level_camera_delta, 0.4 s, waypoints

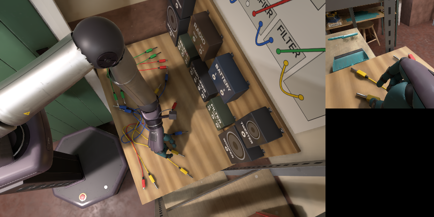R 70 843 93, 60 77 -22, -35 0 -94, 13, tips 15 27 125, 15 67 126, 7 43 74, -10 40 65, -22 40 59. Base. Camera 892, 4 95 30, 100 -4 0

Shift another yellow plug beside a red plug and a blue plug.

R496486502500500500501t500500500i500500500m500500500r500500501l501500501 B500500500
